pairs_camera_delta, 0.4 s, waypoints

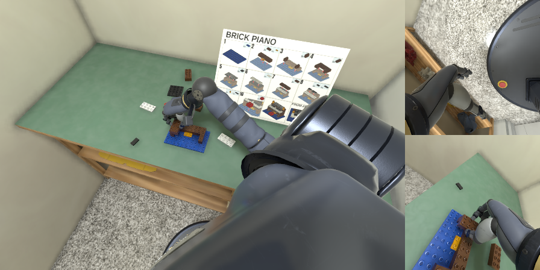R -100 -38 715, -1 53 85, -96 -23 14, 14, tips 15 27 124, 15 67 125, 6 45 63, -10 42 56, -22 42 51. L -184 744 684, 65 67 36, 69 -31 -65, 96, tips 15 12 123, 21 -106 124, 4 -106 125, -13 -107 122, -28 -104 102. Base. Head -43 58. Camera 1435, 0 -53 -85

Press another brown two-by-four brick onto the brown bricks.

R: position x=+3 y=+9 z=+13 rotation rx=-0.2 ry=+0.4 rz=+0.3 grip=-14 thumb thumb_x=+5 thumb_y=+37 thumb_z=-17 index index_x=+7 index_y=-38 index_z=-18 middle middle_x=+0 middle_y=-1 middle_z=+1 ring ring_x=+0 ring_y=+0 ring_z=+0 little little_x=+1 little_y=-1 little_z=+1 | L: position x=-1 y=+0 z=+0 rotation rx=-0.3 ry=+0.0 rz=+0.0 | base forward=+0 left=+0 turn_left=+0.0
